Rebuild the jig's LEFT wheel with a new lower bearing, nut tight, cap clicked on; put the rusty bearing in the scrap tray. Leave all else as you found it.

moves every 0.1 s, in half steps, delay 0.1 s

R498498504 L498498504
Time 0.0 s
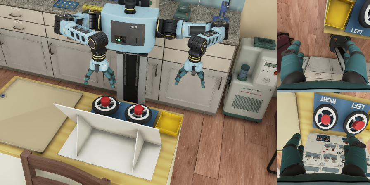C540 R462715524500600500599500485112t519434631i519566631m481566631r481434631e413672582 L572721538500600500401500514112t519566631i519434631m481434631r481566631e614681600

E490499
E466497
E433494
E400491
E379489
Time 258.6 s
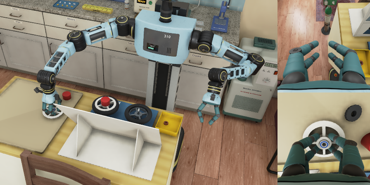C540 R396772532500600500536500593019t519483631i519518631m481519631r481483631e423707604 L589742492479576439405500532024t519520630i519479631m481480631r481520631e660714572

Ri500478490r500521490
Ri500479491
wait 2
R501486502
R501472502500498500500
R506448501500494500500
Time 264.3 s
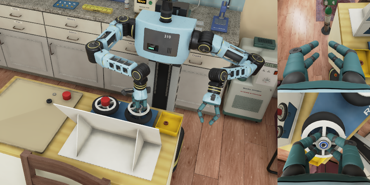C540 R510751520500600500475500597012t521487628i519516630m481513629r481486630e452702571 L589742492479576439405500532024t519520630i519479631m481480631r481520631e660714572

R498516504
R498516504
R498516504
R499514503
R499514503
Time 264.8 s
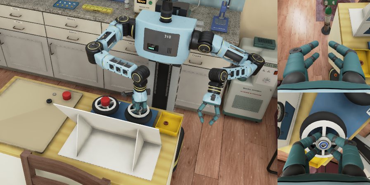C540 R510754520500600500475500597012t521487628i519516630m481513629r481486630e452704571 L589742492479576439405500532024t519520630i519479631m481480631r481520631e660714572

R499514503
R498514504
R498514504
R498512504
R498510504
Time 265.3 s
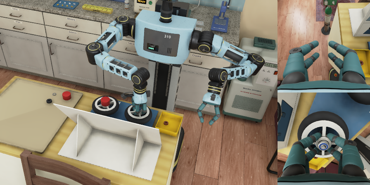C540 R510757520500600500475500597012t521487628i519516630m481513629r481486630e452705571 L589742492479576439405500532024t519520630i519479631m481480631r481520631e660714572

R498508504
R499508503
R499510503
R499512503
R499516503
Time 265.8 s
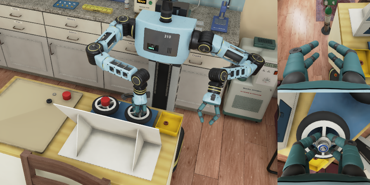C540 R510759521500600500475500597012t521487628i519516630m481513629r481486630e452706571 L589742492479576439405500532024t519520630i519479631m481480631r481520631e660713572

R499518503
R498520501
R498500501
hold
hold
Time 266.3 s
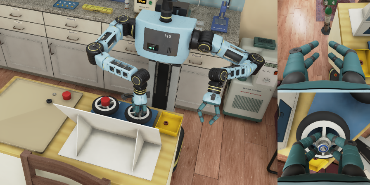C540 R510759521500600500475500597012t521487628i519516630m481513629r481486630e452706571 L589742492479576439405500532024t519520630i519479631m481480631r481520631e660713572

hold
hold
hold
R499498503
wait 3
R499500503t498524486i500460472m500463473r500539471
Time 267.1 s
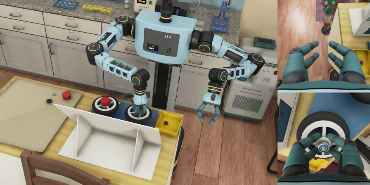C540 R510758520500600500475500597012t521487628i519516630m481513629r481486630e452706571 L589742492479576439405500532024t519520630i519479631m481480631r481520631e660714572

Rt499513494i500474486m500477487r500526485
R498502504t497496501i500497498m500500499r500502498
Rt497487503i500509501m500512502r500489501
Rt497486503i500511501m500513502r500488501
R499500503t498487502i500511501m500514502r500487501
R498492501t499494501i500505501m500507501r500492501
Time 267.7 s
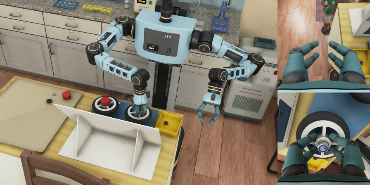C540 R510759521500600500475500597032t519475631i519524631m481523631r481477630e452706571 L589742492479576439405500532024t519520630i519479631m481480631r481520631e660714572

R499478503t499500500m500501500r500498500
R499458503t500502500i500498500m500497500r500502500
R499444503t500509498i500488497m500487497r500513497
R505442504t500501500i500499500m500499500r500501500
R514450508m500502500
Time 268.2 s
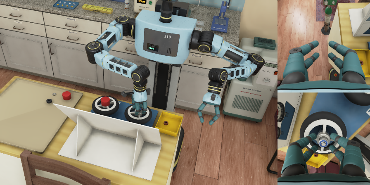C540 R510752520500600500475500597029t518477630i519522630m481521630r481478630e452703571 L589742492479576439405500532024t519520630i519479631m481480631r481520631e660714572

R523468509t500497501m500506501
R524482508500502500500
R519492507
hold
hold
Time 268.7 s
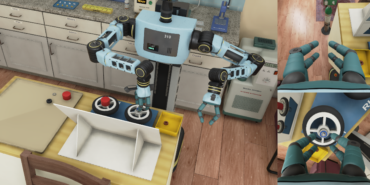C540 R514747521500600500475500597035t518474631i519525631m481525631r481474631e454701569 L589742492479576439405500532024t519520630i519479631m481480631r481520631e660714572

hold
hold
Rt500512500i500488500m500488500r500511500
R498500501
Rt500508500m500489500r500511500
Rt500505500r500505500
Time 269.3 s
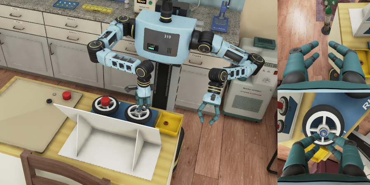C540 R514747521500600500476500597016t518484631i519516631m481517631r481482631e454701569 L589742492479576439405500532024t519520630i519479631m481480631r481520631e660714572

Rt500502500m500499500r500501500
Rt500507498i500492497m500492497r500507498
Rt500501499i500499500m500499500r500502500
hold
Rt500498501
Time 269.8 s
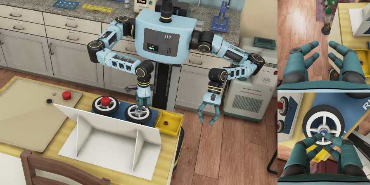C540 R514747521500600500476500597007t518488630i519511630m481511630r481488630e454701569 L589742492479576439405500532024t519520630i519479631m481480631r481520631e660714572

hold
hold
Ri500501500
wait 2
R499500503
R499504503
R499510503
R498512504
R498512504
R499512503
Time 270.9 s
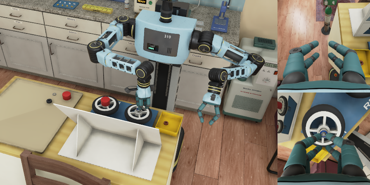C540 R514749521500600500476500597009t518487631i519513631m481512631r481488631e454701569 L589742492479576439405500532024t519520630i519479631m481480631r481520631e660714572

R499512503
R499512503
R498512501
R498516501
R498520501t500499500
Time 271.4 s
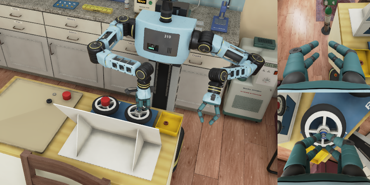C540 R514750522500600500476500597009t518487631i519513631m481512631r481488631e454702569 L589742492479576439405500532024t519520630i519479631m481480631r481520631e660713572

R498520501
R498520504i500500501
R498520504t501499500
R498520504
R499520503i500501501
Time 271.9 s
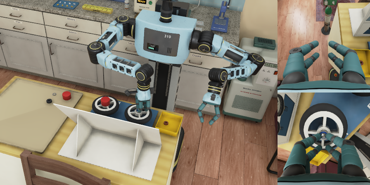C540 R514753521500600500476500597009t518487631i519512631m481512631r481488631e454703569 L589742492479576439405500532024t519520630i519479631m481480631r481520631e660713572

R499522503t500499501
R497526502t500498501i500499500m500499500r500501500
R497530502t499503499i500492497m500492497r500508497
R497534502t499507498i500485494m500485494r500514494
R497536502503500498500t500512495i500479490m500480489r500520490
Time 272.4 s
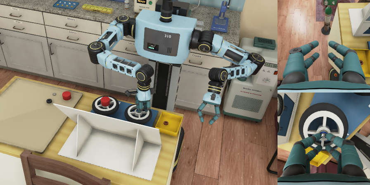C540 R514754521499600499475501597009t519487629i519512630m481511631r481489630e455703569 L589742492479576439405500532024t519520630i519479631m481480631r481520631e660713572

R497500499502500499500t500515494i500476488m500480489r500519489
R498500501m500481489r500519489
hold
Ri500475487
hold
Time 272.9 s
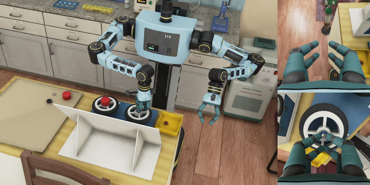C540 R514754521499600499475501597007t519488629i519512630m481505628r481494628e455703569 L589743492479576439405500532024t519520630i519479631m481480631r481520631e660713572

hold
Rt500513494i500477488m500484491r500516491
Rt500512495i500480490m500487492r500514492
R498502504503500498500t500510496i500483492m500489494r500511494
Rt500501499i500495497m500501499r500499499
R498500504t500491501i500509500m500515502r500486502
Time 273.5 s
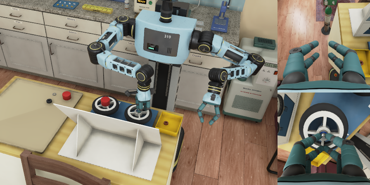C540 R514753521499600499475500597007t519488630i519511630m481505628r481494628e455703569 L589742492479576439405500532024t519520630i519479631m481480631r481520631e660713572

R498492504t500487502i500514501m500519503r500481503
R499480503t500486502i500516502
R499466503t500492501i500509501
R499460503t500498500
R499464503m500502500
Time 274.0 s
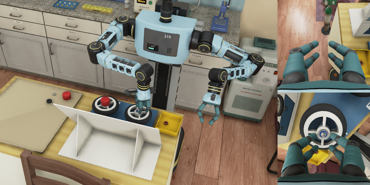C540 R514751521500600501475499597034t519474631i519525631m481523631r481477631e455702569 L589742492479576439405500532024t519520630i519479631m481480631r481520631e660714572

R499474503
hold
hold
hold
hold
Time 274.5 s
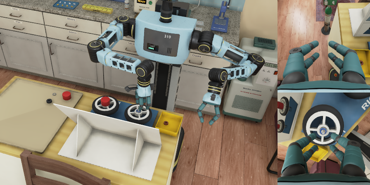C540 R514746521500600501475499597035t519474631i519525631m481525631r481475631e455700569 L589742492479576439405500532024t519520630i519479631m481480631r481520631e660714572

R499498503t500498501i500502501m500502501r500498501
Rt500489503i500512503m500512503r500488503
Rt500474503i500526503m500527503r500473503
Rt500467500i500535500m500535500r500464500
Rt500471497i500531497m500531497r500469497
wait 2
